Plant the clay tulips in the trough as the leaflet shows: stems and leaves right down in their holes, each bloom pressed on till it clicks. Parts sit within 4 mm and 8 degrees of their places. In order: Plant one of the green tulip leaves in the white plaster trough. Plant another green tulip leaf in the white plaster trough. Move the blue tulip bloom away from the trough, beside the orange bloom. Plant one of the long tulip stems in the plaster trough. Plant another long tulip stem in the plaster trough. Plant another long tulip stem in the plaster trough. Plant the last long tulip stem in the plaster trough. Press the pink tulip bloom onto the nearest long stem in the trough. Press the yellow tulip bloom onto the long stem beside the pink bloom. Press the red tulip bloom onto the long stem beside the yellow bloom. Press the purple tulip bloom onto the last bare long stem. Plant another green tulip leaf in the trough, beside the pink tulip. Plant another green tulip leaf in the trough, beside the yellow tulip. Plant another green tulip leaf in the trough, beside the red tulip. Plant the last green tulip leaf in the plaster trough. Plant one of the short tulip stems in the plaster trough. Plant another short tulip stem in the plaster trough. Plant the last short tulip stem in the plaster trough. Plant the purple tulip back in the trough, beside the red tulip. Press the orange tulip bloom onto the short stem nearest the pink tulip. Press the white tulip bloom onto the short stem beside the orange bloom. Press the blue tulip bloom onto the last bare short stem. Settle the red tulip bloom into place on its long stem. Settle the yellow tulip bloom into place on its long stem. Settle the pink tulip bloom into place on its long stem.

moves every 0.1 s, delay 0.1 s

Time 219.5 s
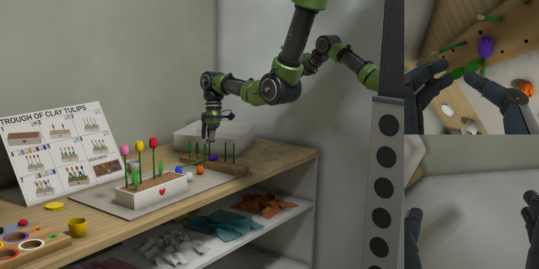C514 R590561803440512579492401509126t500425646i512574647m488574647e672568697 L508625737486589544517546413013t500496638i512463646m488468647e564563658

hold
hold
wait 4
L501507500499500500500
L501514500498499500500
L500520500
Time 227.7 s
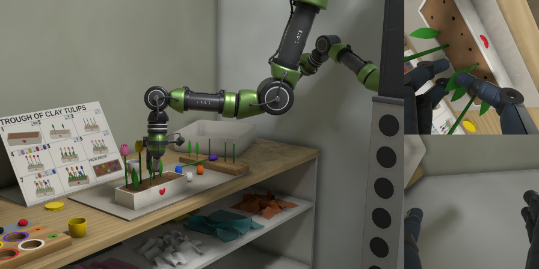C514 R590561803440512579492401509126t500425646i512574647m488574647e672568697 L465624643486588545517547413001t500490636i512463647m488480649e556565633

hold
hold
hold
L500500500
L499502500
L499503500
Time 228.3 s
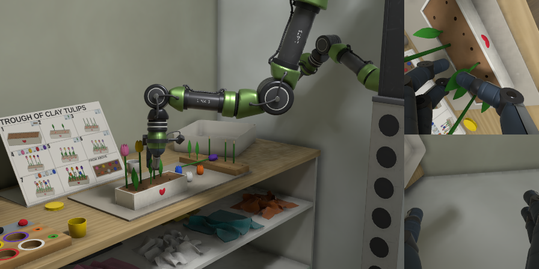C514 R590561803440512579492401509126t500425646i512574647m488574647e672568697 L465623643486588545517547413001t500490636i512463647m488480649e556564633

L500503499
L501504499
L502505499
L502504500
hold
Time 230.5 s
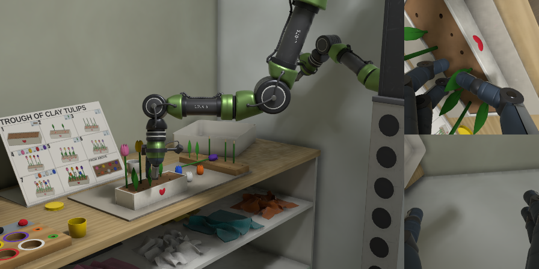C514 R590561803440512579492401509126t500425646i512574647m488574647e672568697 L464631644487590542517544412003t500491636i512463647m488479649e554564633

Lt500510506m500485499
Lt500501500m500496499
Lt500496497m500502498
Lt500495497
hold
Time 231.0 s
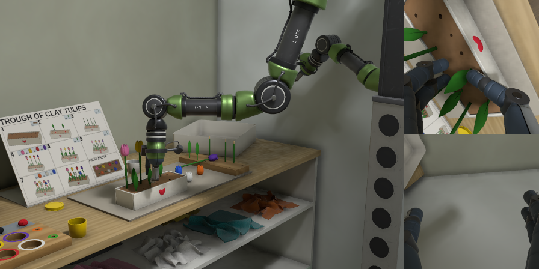C514 R590561803440512579492401509126t500425646i512574647m488574647e672568697 L464632644487590542517543412019t500501642i512463646m488466647e554564633

Lt500499499
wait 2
L502489500502500503500
L503479500505500506500
L508471500507500508500
L516469502507500508500
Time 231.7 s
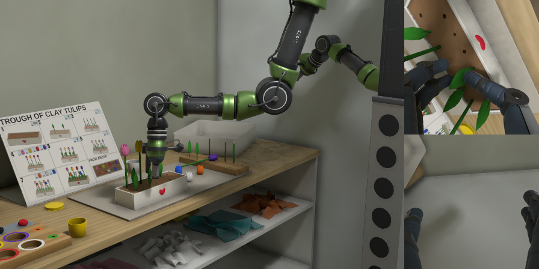C514 R590561803440512579492401509126t500425646i512574647m488574647e672568697 L464628644483588545516547413016t500499640i512463646m488468647e559565633

L532474506
L546481511502500501500
L554488520500500499500
L552491529499500498500
L542495541498500497500
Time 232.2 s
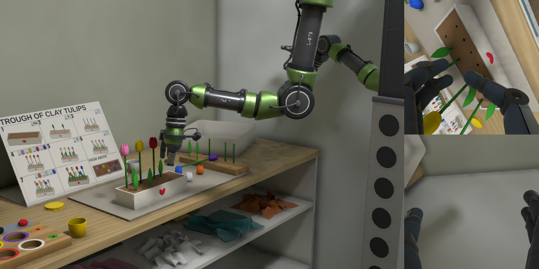C514 R590561803440512579492401509126t500425646i512574647m488574647e672568697 L480618649479585548514551415016t500499640i512463646m488468647e578568633

L530499551498500497500
L519502558498500497500
L512504561499500497500
L508505563499500497500
L508505563499500497500
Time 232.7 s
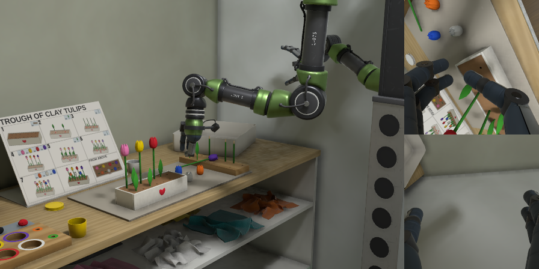C514 R590561803440512579492401509126t500425646i512574647m488574647e672568697 L491618669482587545516548414016t500499640i512463646m488468647e580568633

L508504563499500497500
L508504563499501498500
L508504563499501498500
L508504563499500498500
L508504563499500497500
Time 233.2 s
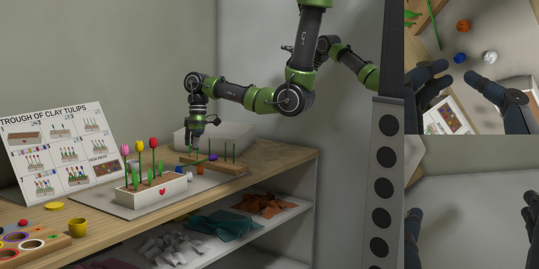C514 R590561803440512579492401509126t500425646i512574647m488574647e672568697 L494621700485589542517545412016t500499640i512463646m488468647e569567643

L508504563499500497500
L508504563499500497500
L509503562499500498500
L508503560499500498500
L508503556499500498500
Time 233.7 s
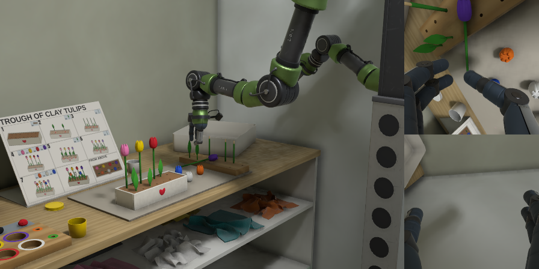C514 R590561803440512579492401509126t500425646i512574647m488574647e672568697 L498623727488591540519542411016t500499640i512463646m488468647e559561659

L506502547499500498500
L505501535
L503500519
L502499508
hold
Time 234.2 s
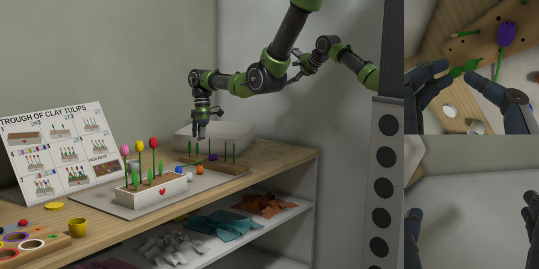C514 R590561803440512579492401509126t500425646i512574647m488574647e672568697 L500625744490592539520540411016t500499640i512463646m488468647e554556670

hold
hold
hold
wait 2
L500500498
hold
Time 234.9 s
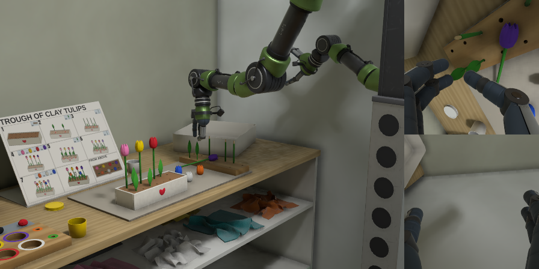C514 R590561803440512579492401509126t500425646i512574647m488574647e672568697 L500625744490592539520540411016t500499640i512463646m488468647e554556670

hold
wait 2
Lt500492495
hold
Lt500493495
hold
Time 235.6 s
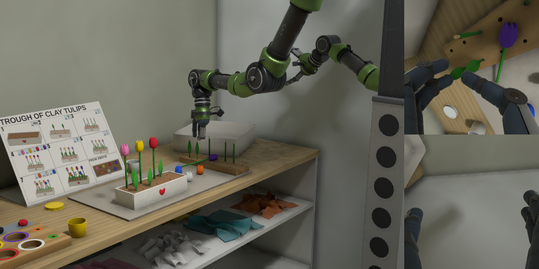C514 R590561803440512579492401509126t500425646i512574647m488574647e672568697 L500625744490592539520540411011t500494637i512463646m488468647e554556670

hold
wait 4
L502507498501500502500
L503515497502501503500
L504521497502501503500
L503522497
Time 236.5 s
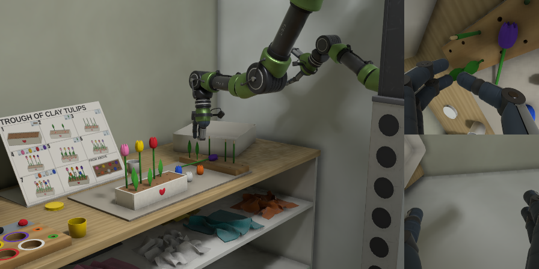C514 R590561803440512579492401509126t500425646i512574647m488574647e672568697 L500627744489591540519541411008t500491635i512463646m488468647e555556669

L501521497501500501500
L500518498
L500511498
hold
hold
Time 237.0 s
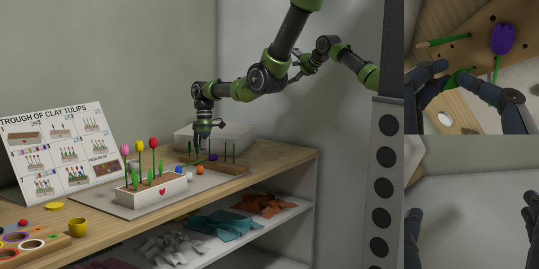C514 R590561803440512579492401509126t500425646i512574647m488574647e672568697 L500636743488590541518543412008t500491635i512463646m488468647e555556669

L501500499
hold
hold
Li500501500m500514500
Lm500515500
Lm500515500
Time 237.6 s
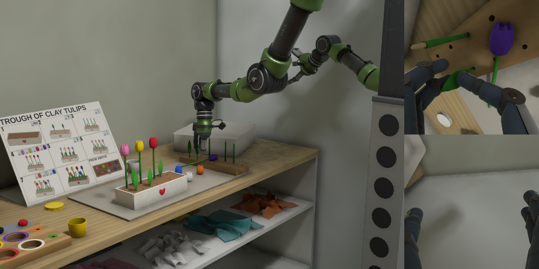C514 R590561803440512579492401509126t500425646i512574647m488574647e672568697 L500636743488590541518543412004t500491635i512463647m488477647e555556669

Lm500516498
Lm500516497
Lt500498499m500516496
Lt500496498m500515496
Lt500494497
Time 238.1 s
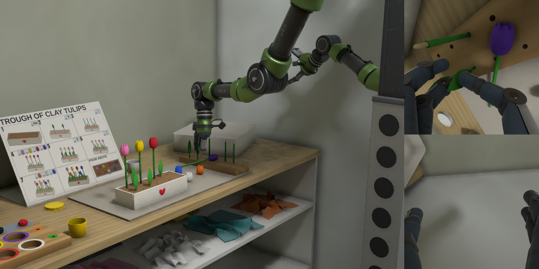C514 R590561803440512579492401509126t500425646i512574647m488574647e672568697 L500636743487590541518543412003t500493636i512463647m488483648e555556669

Lt500492496
Lt500491495
hold
hold
L501498498502500499500
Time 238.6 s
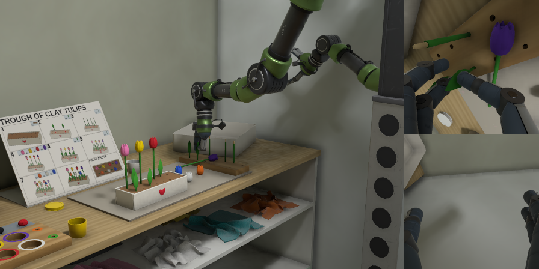C514 R590561803440512579492401509126t500425646i512574647m488574647e672568697 L500636743487590541518543412001t500491636i512463647m488481649e555556669

L500494497503500499500
L500486498503500499500
L500477499
L501468497
L500462492
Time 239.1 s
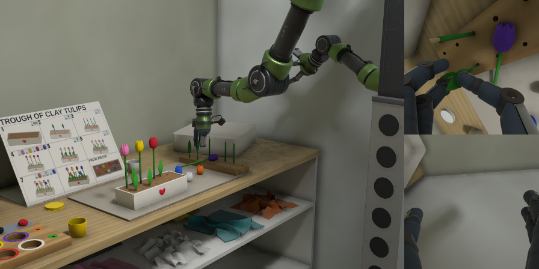C514 R590561803440512579492401509126t500425646i512574647m488574647e672568697 L500631743488589544519546413001t500491636i512463647m488481649e556558667

L497467474
L494476455
L493486440
L492490435500500501500
L492492433
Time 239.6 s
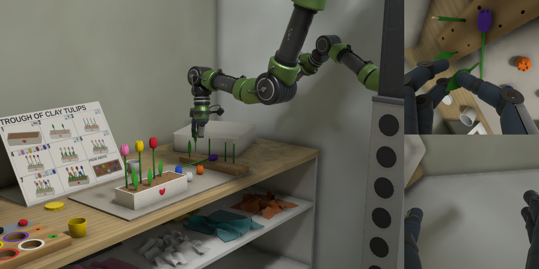C514 R590561803440512579492401509126t500425646i512574647m488574647e672568697 L498619728488589544519546413001t500490636i512463647m488481649e560562657

L492493434
L492493434
L492493434
L492493434
L492493434500499501500
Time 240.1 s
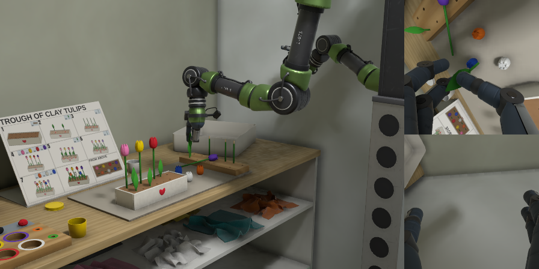C514 R590561803440512579492401509126t500425646i512574647m488574647e672568697 L494616696488589545518546413001t500490636i512463647m488481649e570567640

L492493434
L492493435
L489494436
L485497437499500501500
L476501442
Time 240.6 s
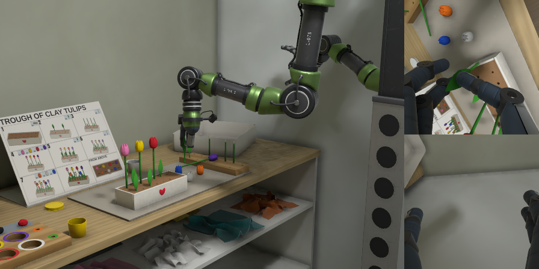C514 R590561803440512579492401509126t500425646i512574647m488574647e672568697 L489613667487588545518547414001t500490636i512463647m488481649e575568634

L469507449
L467513463
L471518477
L478520491
L485520500
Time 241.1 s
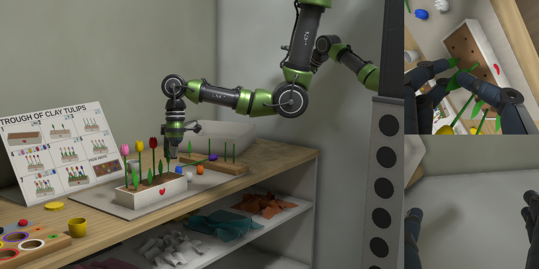C514 R590561803440512579492401509126t500425646i512574647m488574647e672568697 L476619653487588545518547413001t500490636i512463647m488481649e566567634

L493513502
L497506502
hold
hold
hold
L501500503
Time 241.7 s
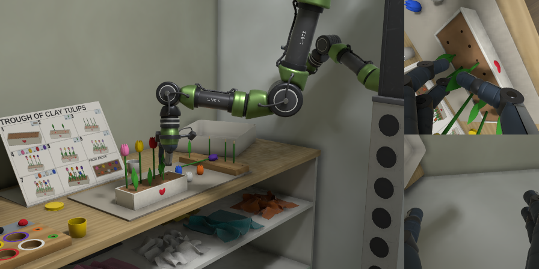C514 R590561803440512579492401509126t500425646i512574647m488574647e672568697 L474623653486589544518546413001t500490636i512463647m488481649e564566634

L501502505
L501503505
L501503503
L501504501
L501504500
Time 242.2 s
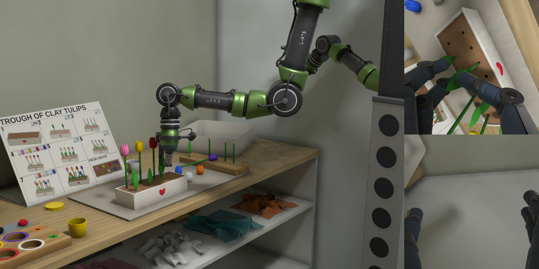C514 R590561803440512579492401509126t500425646i512574647m488574647e672568697 L474624655486589544518546413001t500490636i512463647m488481649e564566635

L501503499
hold
hold
hold
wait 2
L502499500
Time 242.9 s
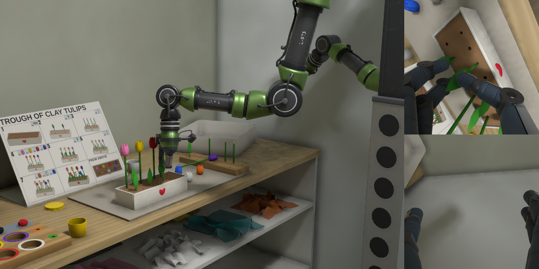C514 R590561803440512579492401509126t500425646i512574647m488574647e672568697 L474625655486589544518546413001t500490636i512463647m488481649e564566635

hold
hold
hold
L501501501499500500500
L501503501
L501506501498500500500
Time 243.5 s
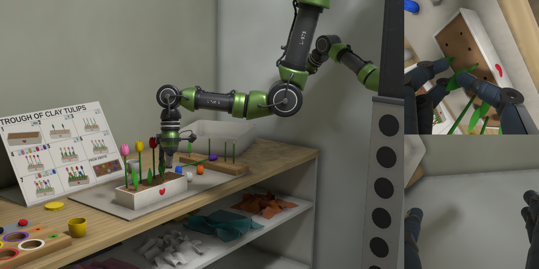C514 R590561803440512579492401509126t500425646i512574647m488574647e672568697 L474626655486589544518546413001t500490636i512463647m488481649e564566635

L501508500498500500500
L501509500
L501510500
L501509500
L501508500
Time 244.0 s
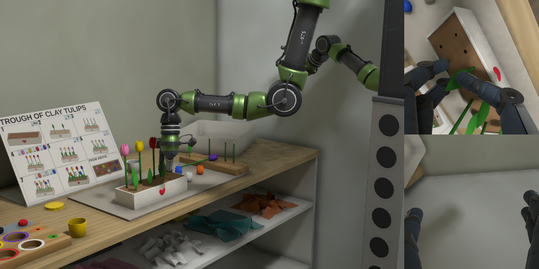C514 R590561803440512579492401509126t500425646i512574647m488574647e672568697 L474630655486590542518544412001t500490636i512463647m488481649e564566635

hold
hold
Lt500501499
Lt500502498
L501500500
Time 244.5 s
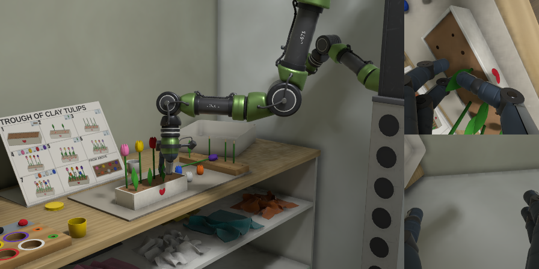C514 R590561803440512579492401509126t500425646i512574647m488574647e672568697 L474631655486590542518544412002t500492635i512463647m488482649e564566635

Lt500500497
Lt500512507i500499500m500484500
Lt500518511m500485500
Lt500518511m500484500
Lt500504504m500487499
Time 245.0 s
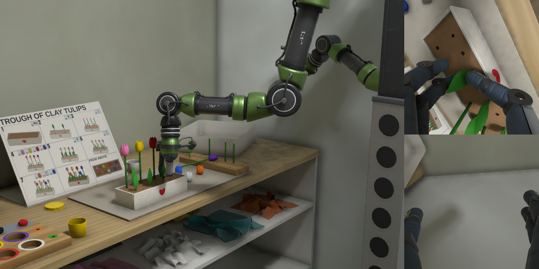C514 R590561803440512579492401509126t500425646i512574647m488574647e672568697 L474632655486590542518544412024t500508644i512463647m488471649e564566635

Lt500493498m500496499
Lt500489496m500500499
Lt500492496m500503499
hold
hold
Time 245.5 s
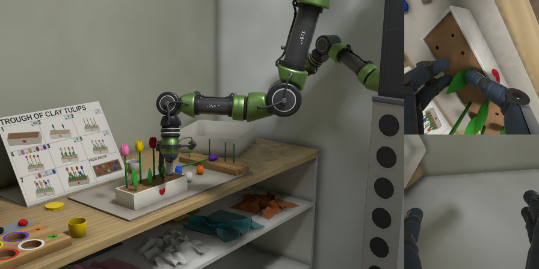C514 R590561803440512579492401509126t500425646i512574647m488574647e672568697 L474631655486590542518544412017t500500641i512463646m488469647e563566635

hold
L501489499502500503500
L503479499505500506500
L509471500507500508500
L518469502507500508500
L533473507504500505500
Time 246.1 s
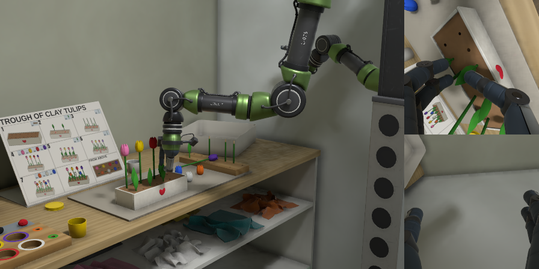C514 R590561803440512579492401509126t500425646i512574647m488574647e672568697 L474626655482587546516549414017t500499640i512463646m488469647e568567634

L546480514501500501500
L549488527499500498500
L542493539498500497500
L527498551498500497500
L512501559499501497500
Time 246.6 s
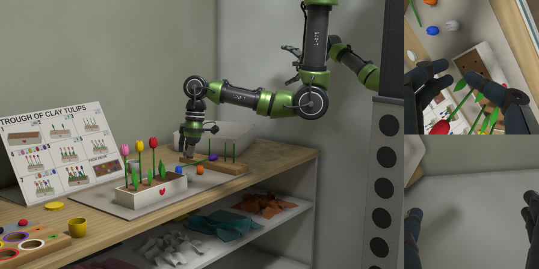C514 R590561803440512579492401509126t500425646i512574647m488574647e672568697 L492618666479586547515550415017t500499640i512463646m488469647e584568632

L503504563499501497500
L499505564499500497500
L498505565499500497500
L498504565499500497500
L499504565499500497500
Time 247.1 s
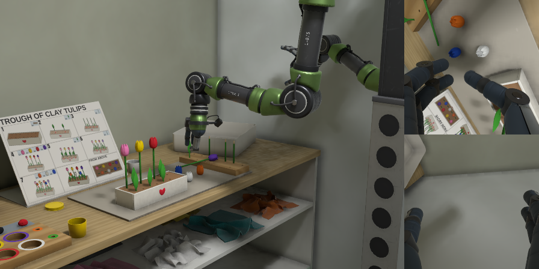C514 R590561803440512579492401509126t500425646i512574647m488574647e672568697 L494620691483588545517547414017t500499640i512463646m488469647e575568637

L499504564499501497500
L499504564499501497500
L499504564499500497500
L499504564498500497500
L499504564498500497500
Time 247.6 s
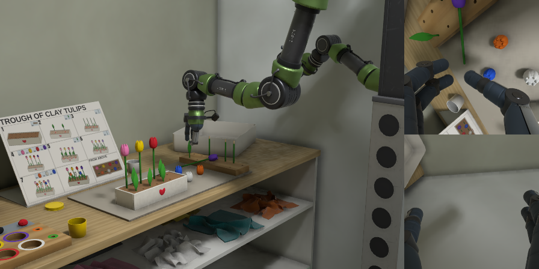C514 R590561803440512579492401509126t500425646i512574647m488574647e672568697 L493622722487590542519544412017t500499640i512463646m488469647e558562656

L499504562
L499503559499500498500
L499502548499500498500
L500501535
L501500520
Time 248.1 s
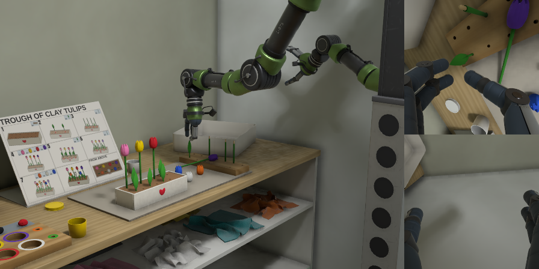C514 R590561803440512579492401509126t500425646i512574647m488574647e672568697 L492624747490591540520541411017t500499640i512463646m488469647e547550676

hold
hold
hold
hold
hold
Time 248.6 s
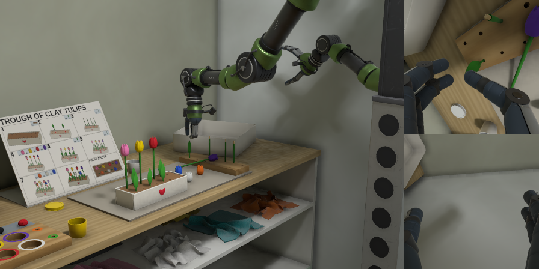C514 R590561803440512579492401509126t500425646i512574647m488574647e672568697 L492624751491591540520541411017t500499640i512463646m488469647e547548678

hold
L500499499
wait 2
L500500499t500491494
hold
Lt500493495
hold
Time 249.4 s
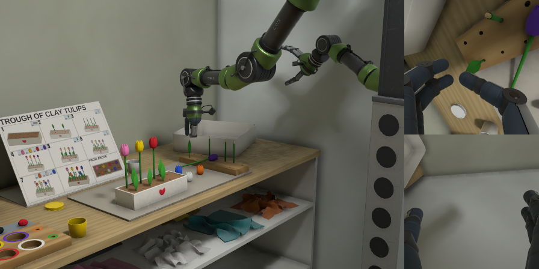C514 R590561803440512579492401509126t500425646i512574647m488574647e672568697 L492625751491591540520541411008t500491635i512463646m488469647e546548678

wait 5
L502507498500500501500
L503515497500500503500
L503521496
L502521497
L501520497
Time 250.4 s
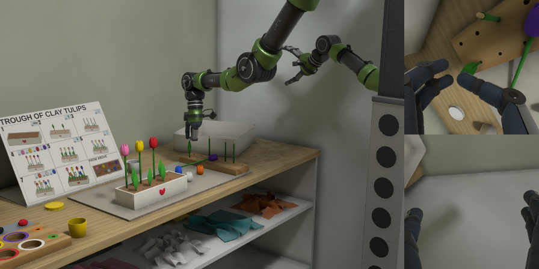C514 R590561803440512579492401509126t500425646i512574647m488574647e672568697 L492629750489591540520541411008t500491635i512463646m488469647e547549678

L501517498
L501511498
L500505498
hold
hold
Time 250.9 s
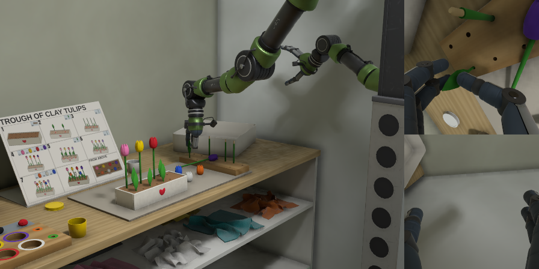C514 R590561803440512579492401509126t500425646i512574647m488574647e672568697 L492636750488591540519541411008t500491635i512463646m488469647e546547679

hold
Li500501500m500508499
Lm500515500
Lm500515500
Lm500515499
Lm500516497
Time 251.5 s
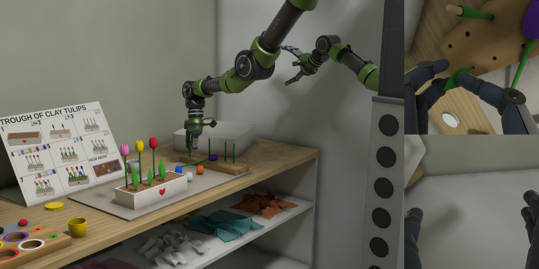C514 R590561803440512579492401509126t500425646i512574647m488574647e672568697 L492636750488591540519542411003t500492635i512463647m488480648e546547679

Lt500498500m500517496
Lt500496500
Lt500494499
Lt500492497
Lt500492495
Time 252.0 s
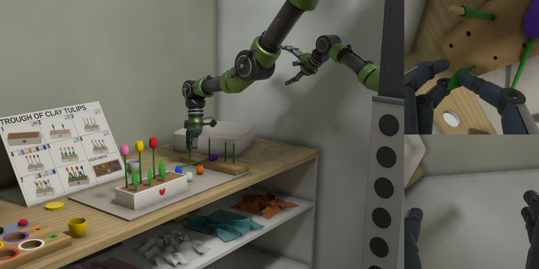C514 R590561803440512579492401509126t500425646i512574647m488574647e672568697 L492635750488591540519542411002t500492637i512463647m488482649e546547679

hold
hold
L501498498502500500500
L501495497504500499500
L501487497
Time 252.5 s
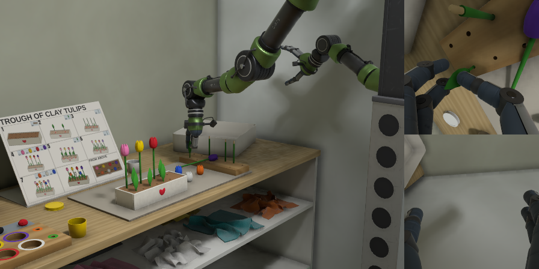C514 R590561803440512579492401509126t500425646i512574647m488574647e672568697 L492636750488591541519542411002t500491637i512463647m488481649e546547679

L501478498
L501467497501500501500
L502461492501500501500
L503465474
L505475455
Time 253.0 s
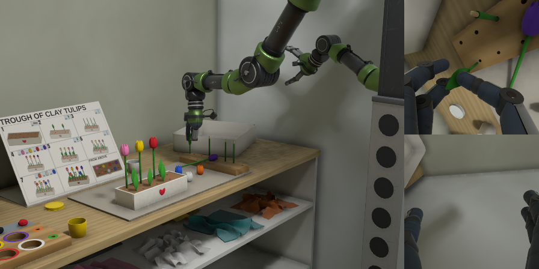C514 R590561803440512579492401509126t500425646i512574647m488574647e672568697 L493624748488589544519545413001t500491637i512463647m488481649e551554671

L506484440500500501500
L506488434
L507490432500500501500
L506491432500500501500
L505492433
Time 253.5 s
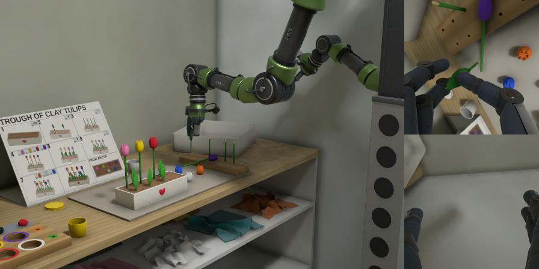C514 R590561803440512579492401509126t500425646i512574647m488574647e672568697 L495617722487589544519546413001t500491636i512463647m488481649e562564651

L502493433500499501500
L498495433
L495497433500500501500
L490500434500500501500
L487502435500500502500
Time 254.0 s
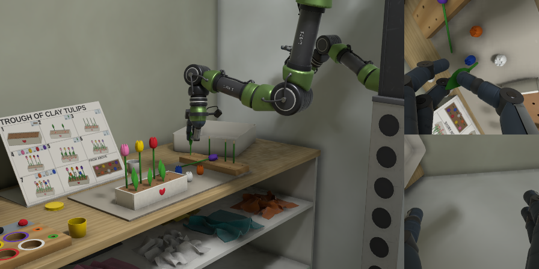C514 R590561803440512579492401509126t500425646i512574647m488574647e672568697 L494615696486588545519547414001t500491636i512463647m488481649e571567640

L485503436
L484504439
L484508449
L484513463499499501500
L486517481
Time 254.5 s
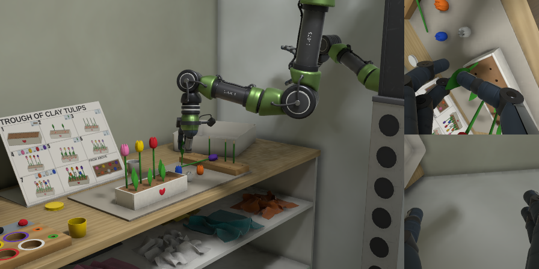C514 R590561803440512579492401509126t500425646i512574647m488574647e672568697 L487617667485588545518548414001t500491636i512463647m488481649e575568634

L488518494
L493513501
hold
hold
L501500500
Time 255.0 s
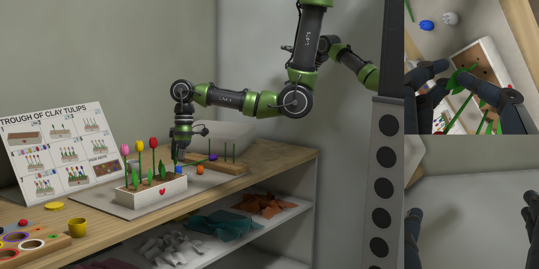C514 R590561803440512579492401509126t500425646i512574647m488574647e672568697 L483623665484588544518547414001t500491636i512463647m488481649e573568635

hold
hold
L503500501
L505502502
L505503502
